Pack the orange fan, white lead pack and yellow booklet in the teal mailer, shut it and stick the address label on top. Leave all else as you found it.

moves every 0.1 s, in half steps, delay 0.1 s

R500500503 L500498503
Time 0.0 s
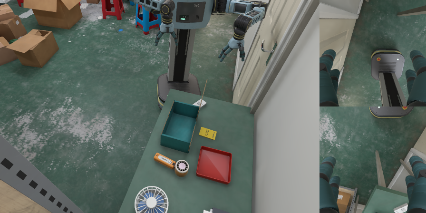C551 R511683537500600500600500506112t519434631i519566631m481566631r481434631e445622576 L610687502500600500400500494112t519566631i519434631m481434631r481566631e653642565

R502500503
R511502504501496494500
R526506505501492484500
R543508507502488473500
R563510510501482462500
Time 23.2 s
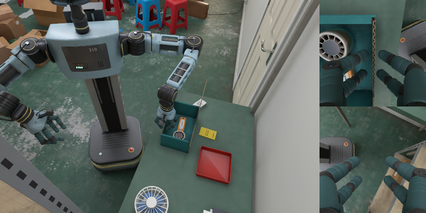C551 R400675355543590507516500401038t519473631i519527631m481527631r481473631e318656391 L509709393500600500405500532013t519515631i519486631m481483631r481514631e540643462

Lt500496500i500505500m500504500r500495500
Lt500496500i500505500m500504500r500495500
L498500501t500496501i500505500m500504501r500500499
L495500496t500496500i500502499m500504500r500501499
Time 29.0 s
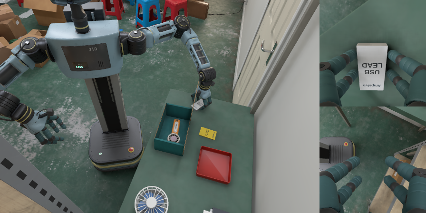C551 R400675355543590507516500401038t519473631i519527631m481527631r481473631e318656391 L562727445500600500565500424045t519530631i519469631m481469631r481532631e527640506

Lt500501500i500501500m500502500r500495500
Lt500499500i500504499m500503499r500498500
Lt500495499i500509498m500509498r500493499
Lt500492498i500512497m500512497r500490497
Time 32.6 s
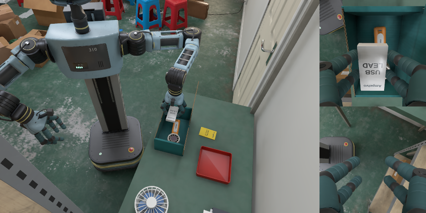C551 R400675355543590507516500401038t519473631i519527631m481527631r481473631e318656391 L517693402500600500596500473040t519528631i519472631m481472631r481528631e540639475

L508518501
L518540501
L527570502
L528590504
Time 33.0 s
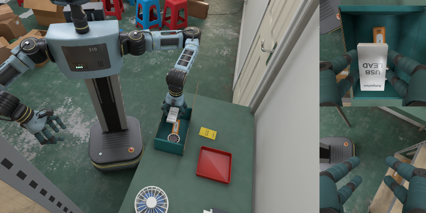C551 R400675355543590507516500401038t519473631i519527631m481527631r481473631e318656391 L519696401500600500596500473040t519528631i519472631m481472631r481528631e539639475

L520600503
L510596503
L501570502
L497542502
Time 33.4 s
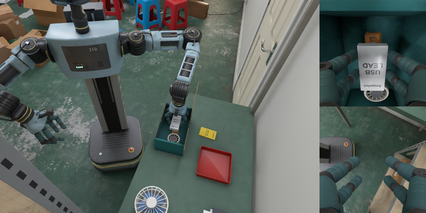C551 R400675355543590507516500401038t519473631i519527631m481527631r481473631e318656391 L523713401500600500596500473040t519528631i519472631m481472631r481528631e540641474

hold
hold
hold
Lt500495499i500508498m500508498r500493499
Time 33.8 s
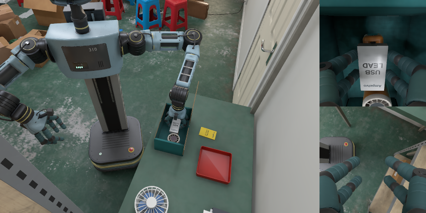C551 R400675355543590507516500401038t519473631i519527631m481527631r481473631e318656391 L523719402500600500596500473040t519528631i519472631m481472631r481528631e540641473

L498496501t500498500i500503500m500503500r500498500
Lt500501500i500499500m500499500r500501500
L498492501t500503500i500497500m500497500r500503500
L500470503t500505500i500495500m500495500r500505500
L500442503t500505500i500495500m500495500r500505500
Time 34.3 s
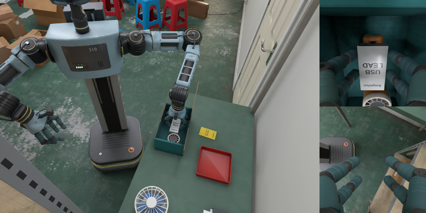C551 R400675355543590507516500401038t519473631i519527631m481527631r481473631e318656391 L523718402500600500596500473045t519530631i519469631m481469631r481530631e540641473

L497422502i500497500
L492414503m500498500r500502500
L482410506
L473412508
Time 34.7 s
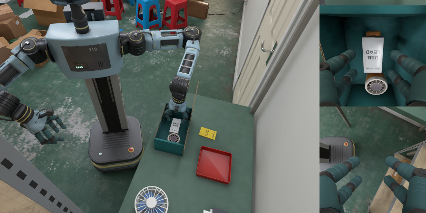C551 R400675355543590507516500401038t519473631i519527631m481527631r481473631e318656391 L522704402500600499596500473052t519534631i519466631m481465631r481534631e539639476

L476438508
hold
hold
hold
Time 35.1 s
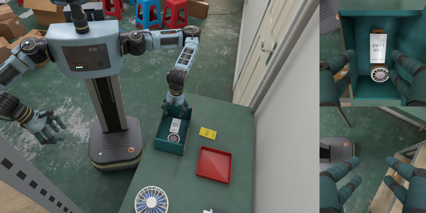C551 R400675355543590507516500401038t519473631i519527631m481527631r481473631e318656391 L519695403500600499596500474052t519534631i519466631m481465631r481534631e539638477

hold
L503500528t500512500i500488500m500488500r500512500e498502527
L511502557500498500500t500523500i500476500m500476500r500524500e486496558
L518504597500496500500t500527500i500472500m500472500r500528500e470490603
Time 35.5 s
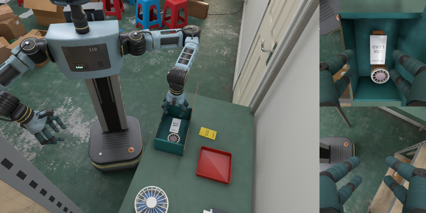C551 R400675355543590507516500401038t519473631i519527631m481527631r481473631e318656391 L520695405500600500596500473065t519541631i519460632m481460632r481540631e539638478

L524506627500494500500t500518500i500478499m500479499r500521499
L528508645501492502500t500510500i500488499r500512499
L528510652501492502500
L531510650501490502500e385478633
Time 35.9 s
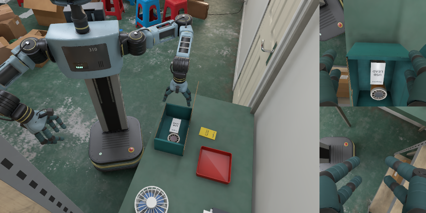C551 R400675355543590507516500401038t519473631i519527631m481527631r481473631e318656391 L524696427500600499597500477112t519565631i519435631m481435631r481565631e531635500

L540510645502492499500e378486613
L567510625e403492577
L597510597502502499500e447496536
L625508555503508500500e506502495
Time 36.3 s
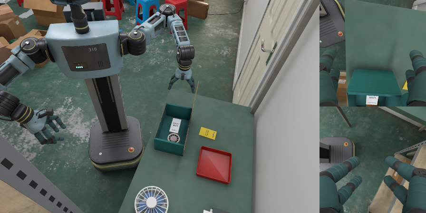C551 R400675355543590507516500401038t519473631i519527631m481527631r481473631e318656391 L533698451500600499598500481112t519566631i519434631m481434631r481566631e510632522

L642508518503512500500e549508468
L651506490502514499500e576512442
L652506475500516497500e582514430
L648508463500518497500e584514416
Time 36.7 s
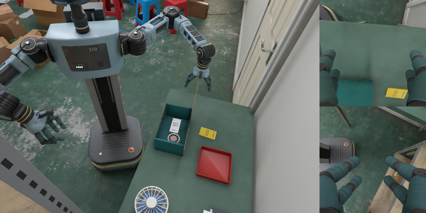C551 R400675355543590507516500401038t519473631i519527631m481527631r481473631e318656391 L558700454498600499597502474112t519566631i519434631m481434631r481566631e515634519

L633510446501518494500e583518404
L590520416
L540528384499506496500
L495534365500504497500
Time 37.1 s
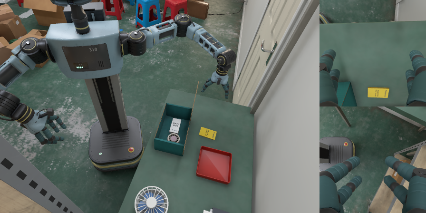C551 R401675355543590507516500401038t519473631i519527631m481527631r481473631e318656391 L579703443498600500594501466112t519566631i519434631m481434631r481566631e529637503

L468536359
L455536358
L450538359
L450542362
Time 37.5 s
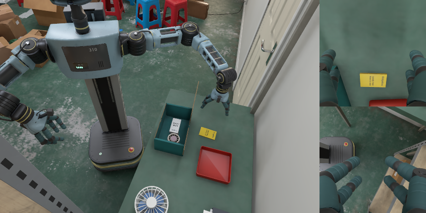C551 R400675355543590507516500401038t519473631i519527631m481527631r481473631e318656391 L575709418499600500593501464112t519566631i519434631m481434631r481566631e537639486

L452546368
L464552400
L475556438
L487540473
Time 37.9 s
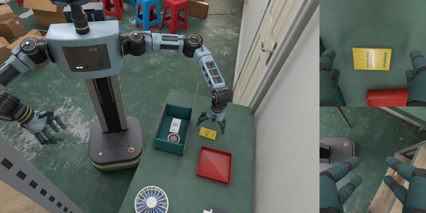C551 R400675355543590507516500401038t519473631i519527631m481527631r481473631e318656391 L567718397499600501593501464112t519566631i519434631m481434631r481566631e540643467

L494520492
hold
hold
hold
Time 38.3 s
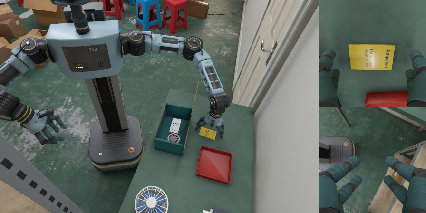C551 R400675355543590507516500401038t519473631i519527631m481527631r481473631e318656391 L566722395499600500593501464112t519566631i519434631m481434631r481566631e540645463

L497518502
L498534504499502498500
L498532504
hold
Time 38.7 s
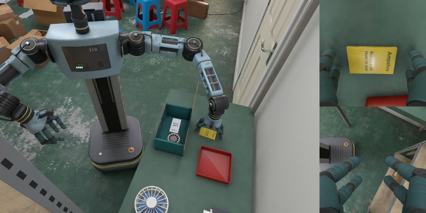C551 R400675355543590507516500401038t519473631i519527631m481527631r481473631e318656391 L566726395500600500593500464112t519566631i519434631m481434631r481566631e540646462

L498502501500500500500
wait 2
Lt500496500i500505500m500504500r500495500
L497502502t500496501i500506502m500506502r500494502
L497508502t500497500i500503500m500503500r500496500
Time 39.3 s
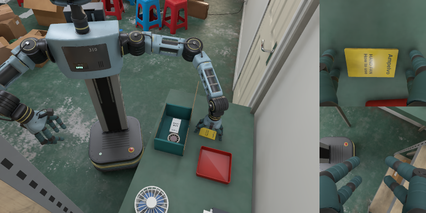C551 R400675355543590507516500401038t519473631i519527631m481527631r481473631e318656391 L566728395500600500593500464112t519565632i519435631m481435631r481565631e540646462

L498512501t500498500i500504501m500505501r500496501
L498498501t500495501i500509502m500510502r500490502
Lt500490502i500515503m500516503r500484503
Li500515503
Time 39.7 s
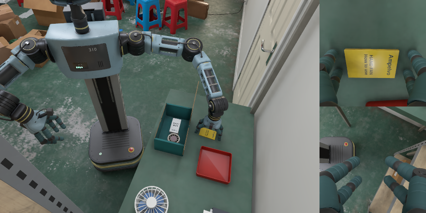C551 R400675355543590507516500401038t519473631i519527631m481527631r481473631e318656391 L566728395500600500593500463107t519562632i519439632m481440632r481560632e540646462

Lt500493501i500511501m500510501r500490501
Lt500496501r500493501
Lt500496500i500508500m500507500r500492500
Li500506500r500493500
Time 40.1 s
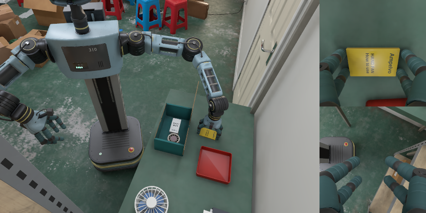C551 R400675355543590507516500401038t519473631i519527631m481527631r481473631e318656391 L566727395499600500593500464085t519552634i519451634m481452634r481550634e540646462

Lt500497500i500507500r500492500
L498504501t500496500i500508500m500508500r500491500
hold
L498502501
L498500501t500497500
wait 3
L500496503
L500488503
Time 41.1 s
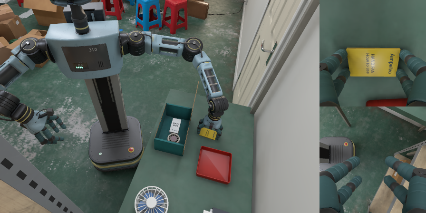C551 R400675355543590507516500401038t519473631i519527631m481527631r481473631e318656391 L566727395499600500593500463081t519550633i519452633m481452633r481549633e540646462

L501474504
L503458510
L510442533
L516434561
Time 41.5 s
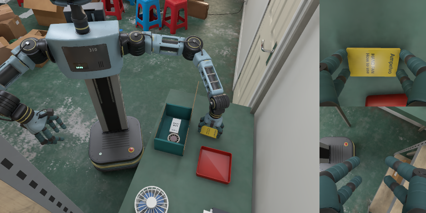C551 R400675355543590507516500401038t519473631i519527631m481527631r481473631e318656391 L567723396500600500593500463081t519550633i519452633m481453633r481549633e540645464

L521452597
L526476626
L526494643
L526500649e472472599
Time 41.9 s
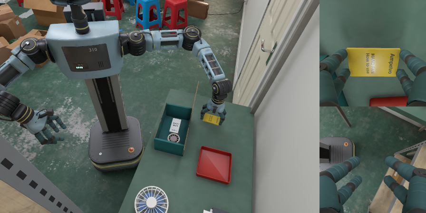C551 R400675355543590507516500401038t519473631i519527631m481527631r481473631e318656391 L571715413500600499593500463081t519550633i519452633m481453633r481549633e539640478

L518498649e464476598
L504494648
L470482636502500503500
L434470618502500506500
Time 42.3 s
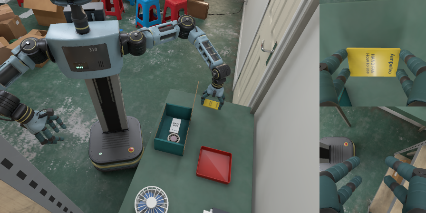C551 R400675355543590507516500401038t519473631i519527631m481527631r481473631e318656391 L574715439500600499593500464081t519550633i519452633m481453633r481549633e533635496

L397460586503500508500
L375454557503500508500e425466577
L362452537503500508500e426470564
L360450521502502509500e428474555
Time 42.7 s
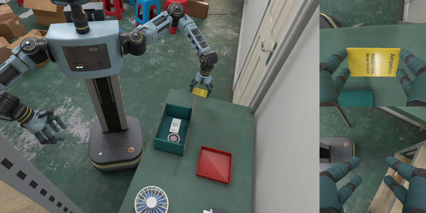C551 R400675355543590507516500401038t519473631i519527631m481527631r481473631e318656391 L556708454497600500593503464081t519550633i519452633m481453633r481549633e520628512

L364450493502514509500e450478533
L374452460500532507500e483488511
L400460418498554504500e535504473
L428468386497572500500e578518441
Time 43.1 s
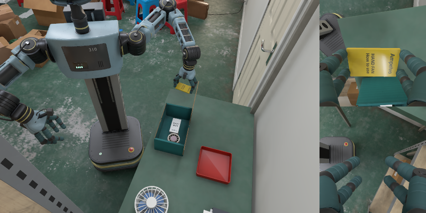C551 R400675355543590507516500401038t519473631i519527631m481527631r481473631e318656391 L533700452494600501588506453081t519550633i519452633m481453633r481549633e510624520

L449476368496582498500e604530408
L461480364495588494500e605538390
L466486373496594488500
L466488383498598481500
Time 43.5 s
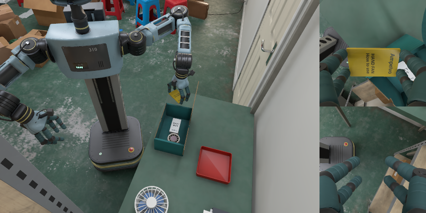C551 R400675355543590507516500401038t519473631i519527631m481527631r481473631e318656391 L525695429498600502555503416081t519550633i519452633m481453633r481549633e525628506

L466492390497602477500
L467492394496600475500
L472494411497584480500
L478496431498566484500
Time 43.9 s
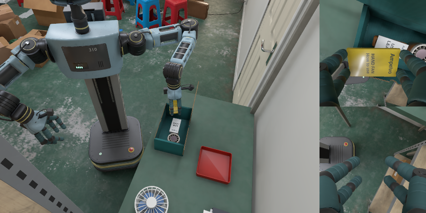C551 R400675355543590507516500401038t519473631i519527631m481527631r481473631e318656391 L520694410512599499497500400081t519550633i519452633m481453633r481549633e537634485

L487496460497538490500
L494498482498518494500
hold
hold
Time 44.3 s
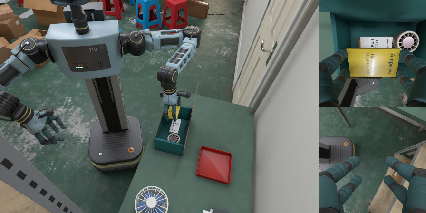C551 R400675355543590507516500401038t519473631i519527631m481527631r481473631e318656391 L518694403517598496474500403081t519550633i519452633m481453633r481549633e539638476

L498498501
L498504501498500501500
L500532500
L504564499
L507586500500502500500
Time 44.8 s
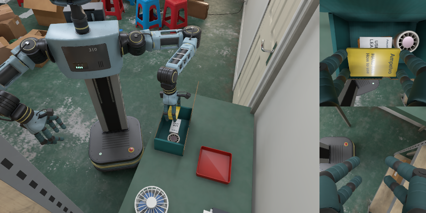C551 R400675355543590507516500401038t519473631i519527631m481527631r481473631e318656391 L518696403517598495474499404081t519550633i519452633m481453633r481549633e539638476

L510590497
L510574497
L507552500
L504528502
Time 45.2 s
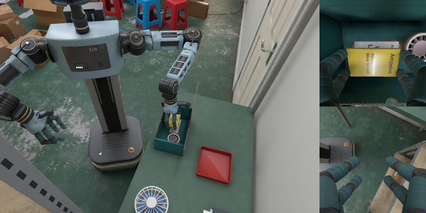C551 R400675355543590507516500401038t519473631i519527631m481527631r481473631e318656391 L519709402517599495473500404081t519550633i519452633m481453633r481549633e540640473

hold
hold
hold
R516490462 L498496501t500498500i500505500m500505500r500493500
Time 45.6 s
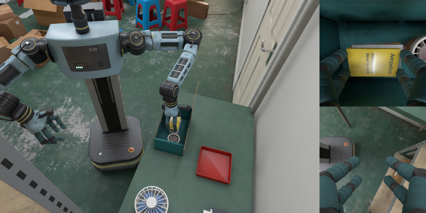C551 R400675355543590507516500401038t519473631i519527631m481527631r481473631e318656391 L520715402517598495473500404081t519550633i519452633m481453633r481549633e540641473

R532480430 Lt500499500i500502500m500502500r500498500
R531482436 Lt500501500i500499500m500499500r500501500
R516492465 L498496501t500503500i500497500m500497500r500503500
R504496492 L495476504t500505501i500495501m500495501r500505501
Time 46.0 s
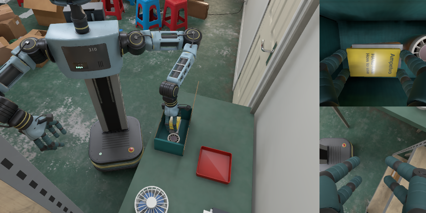C551 R404673346543590508516501401038t519473631i519527631m481527631r481473631e326654386 L520714402517598495473500404082t519550633i519452633m481452633r481550632e540641473

L489452506t500507500i500491500m500491500r500508500
L486416505t500506499i500492499m500491499r500507499
R498500501 L485392504501504502500t500505498i500494498m500493498
L480386500505530506500i500496498r500503498
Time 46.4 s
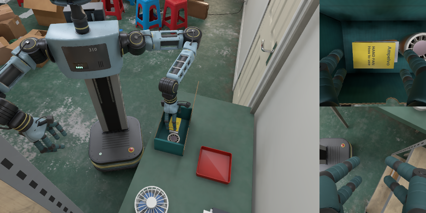C551 R405672345543590507516500401038t519473631i519527631m481527631r481473631e327654385 L519707402517598494473499404097t519558633i519444633m481444633r481557633e540639475

L471396495508560511500i500497499r500502499
L456418491508586514500
L440436488508598517500
L431452485505604516500m500499500
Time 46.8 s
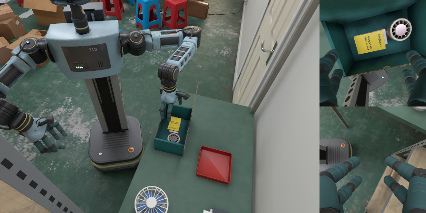C551 R405672345543590507516500401038t519473631i519527631m481527631r481473631e327654385 L514689401510599494446500416105t519561631i519440631m481440632r481560631e539638475

L425460484501606517500
L421468482496606518500
L420474481493606518500
L419484476489604518500e501514449
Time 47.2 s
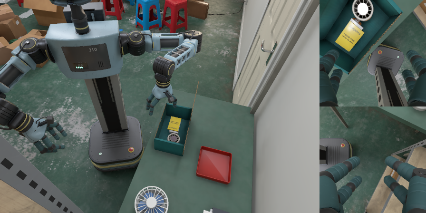C551 R405672345543590507516500401038t519473631i519527631m481527631r481473631e327654385 L501681398496600493406494465105t519561631i519439631m481439631r481561631e540640468

Re500500500 L419492473485604517500e497512447
L421502469481602517500
L423508468478602517500
L425516467473602518500
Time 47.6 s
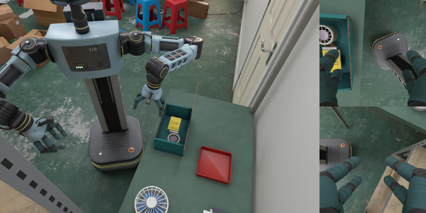C551 R405672345543590507516500401038t519473631i519527631m481527631r481473631e327654386 L487679394481598493406484530105t519561631i519439631m481439631r481561631e540642459

L426524466471600517500
L428528465465598517500
L429528466462594516500
L440524471465580514500
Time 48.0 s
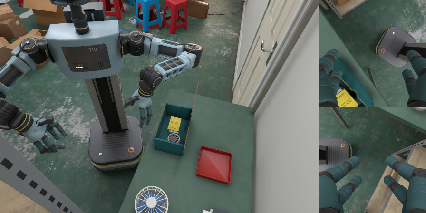C551 R405672345543590507516500401038t519473631i519527631m481527631r481473631e327654385 L473683387467594493444486581105t519561631i519439631m481439631r481561631e538647450

L454518480471560512500e489514473
L473510488482536506500
L488504497
hold
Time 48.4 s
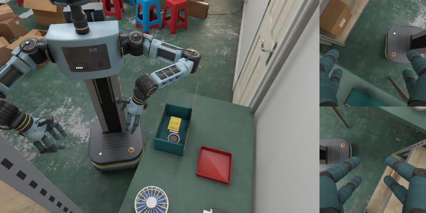C551 R405673345543590507516500401038t519473631i519527631m481527631r481473631e327654385 L464686383457590493482499598105t519561631i519439631m481439631r481561631e536650444

hold
hold
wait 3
L501498504
hold
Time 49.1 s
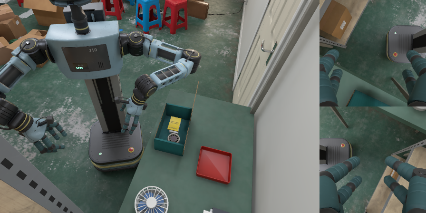C551 R405672345543590507516500401038t519473631i519527631m481527631r481473631e327654385 L464687382457590492484500599105t519561631i519439631m481439631r481561631e536650444

L500500503
hold
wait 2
B501499504
B502497512
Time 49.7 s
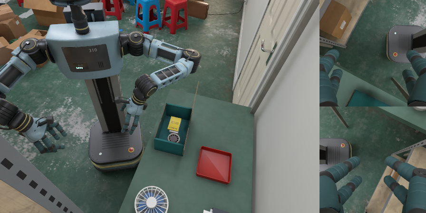C551 R405672345543590507516500401038t519473631i519527631m481527631r481473631e327654385 L464687383457590492484500599105t519561631i519439631m481439631r481561631e536650445

B503494521
B505492530
L498498501 B506489538
B508487545
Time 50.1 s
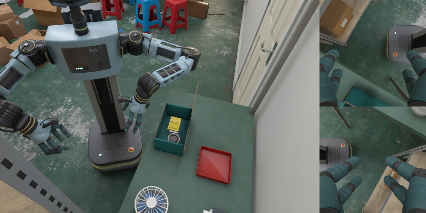C551 R411672343543590509522500402038t519473631i519527631m481527631r481473631e330654379 L467687384457590490478500598105t519561631i519439631m481439631r481561631e536650450

B509486552
B510485559
B511483565
B512481570
